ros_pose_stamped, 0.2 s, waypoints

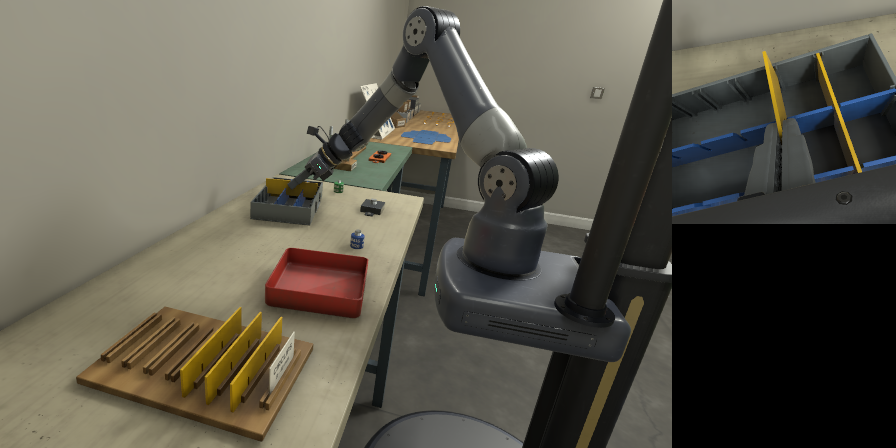R 595 -288 63, 72 9 -69, 13 -99 1, 2. Base. Camera 231 855 421, 18 -91 -37, -97 -23 8
pose: {position: {x: 0.5950, y: -0.2881, z: 0.0630}, orientation: {x: -0.916, y: -0.062, z: -0.396, w: 0.023}}
gripper: {position: 0.0021}
base: {forward: 0.0000, left: 0.0000, turn_left: 0.000}

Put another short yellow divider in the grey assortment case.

pose: {position: {x: 0.5946, y: -0.2877, z: 0.0572}, orientation: {x: -0.916, y: -0.062, z: -0.396, w: 0.024}}
gripper: {position: 0.0000}
